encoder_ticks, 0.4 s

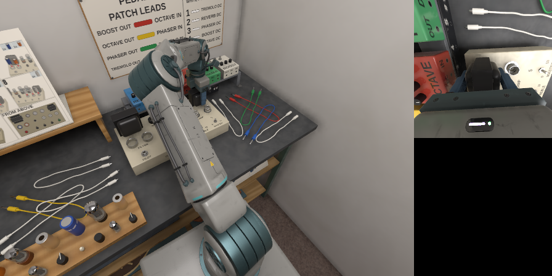R joints -7 55 -52 75 44 70 39, 640 -218 90, 1 -1 -100, -100 -8 -1, 67. Torso joints 518. Base. Head -30 50. Camera -9 112 666, 56 -32 -76, -50 -87 0
1965,2679,1453,2897,2546,2844,2487,67,518,0,0,2048,1707,2613

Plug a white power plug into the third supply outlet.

1965,2674,1453,2900,2543,2846,2482,54,518,0,0,2048,1708,2613
